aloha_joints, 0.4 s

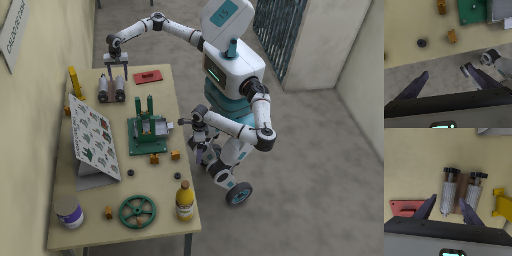R joints 106 57 -106 75 -81 90 -53, 522 -422 905, 0 0 -100, 94 -35 0, 74. L joints 101 61 -96 121 -83 91 37, 380 250 895, 0 0 -100, -40 -92 0, 128. Torso joints 294. Base. Camera 991 1172 2251, -36 -58 -73, -87 49 4
[1.762, 1.060, -1.668, 2.120, -1.451, 1.582, 0.643, 1.00, 1.850, 0.993, -1.858, 1.313, -1.415, 1.563, -0.919, 0.58, 0.294, 0.000, 0.000, 0.000]

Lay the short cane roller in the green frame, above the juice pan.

[1.762, 1.060, -1.668, 2.120, -1.450, 1.582, 0.643, 1.00, 1.810, 0.997, -1.862, 1.317, -1.426, 1.520, -0.918, 0.58, 0.294, 0.000, 0.000, 0.000]
